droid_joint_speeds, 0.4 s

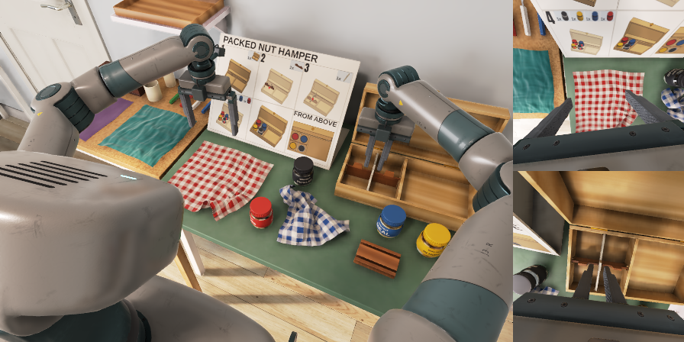R joints 86 31 -86 73 -94 91 -133, 728 -232 863, -1 0 -100, -8 -100 0, 25. L joints 85 36 -75 85 85 -101 49, 683 235 927, 0 0 -100, 0 -100 0, 128. Torso joints 631. Base. Camera 28 -169 1569, 61 26 -75, 33 -94 -5

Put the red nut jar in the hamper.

[0.02, -0.04, 0.03, 0.55, 0.05, 0.07, 0.59, 0.81, 0.00, 0.00, 0.00, 0.00, 0.00, 0.00, 0.00, 0.00, 0.000, 0.000, 0.000, 0.000]
